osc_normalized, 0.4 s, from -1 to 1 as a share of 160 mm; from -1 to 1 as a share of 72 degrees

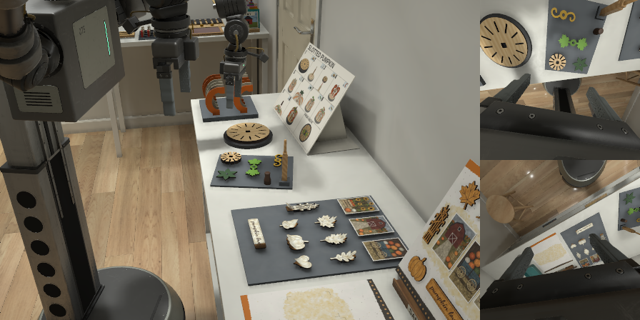R 453 -358 442, 0 0 -100, 0 100 0, 110. L 472 179 227, -6 -8 -99, -5 -100 9, 110. Base. Camera 708 -1208 783, -14 87 -48, 99 14 -2

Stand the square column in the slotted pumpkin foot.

[0.000, 0.000, 0.000, 0.000, 0.000, 0.000, -1.00, 0.057, 0.041, 0.040, 0.048, -0.041, -0.062, -1.00, 0.000, 0.000, 0.000]
